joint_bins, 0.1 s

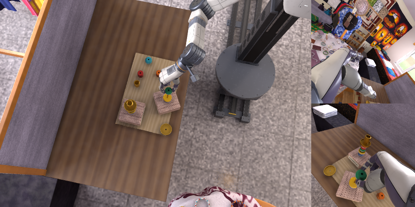R joints 11 44 9 100 16 -84 70, 543 -544 192, 30 11 -95, 37 -93 1, 15, tips 17 26 124, 16 67 125, 6 45 63, -10 42 56, -22 42 51. L joints 52 13 -18 117 38 -75 92, 586 18 552, 25 -95 -20, -97 -26 -2, 96, tips 15 12 123, 21 -106 124, 4 -106 125, -13 -107 122, -28 -104 102. Torso joints 843. Camera 947 -542 1409, -26 -4 -96, -20 98 2

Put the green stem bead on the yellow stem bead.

128 128 128 128 128 128 128 0 128 128 128 128 128 128 128 128 128 128 128 128 128 128 128 128 128 128 128 128 128 128 255 128 128 128 128 128 128 128 128 128 128 128 128 128 128 128 128
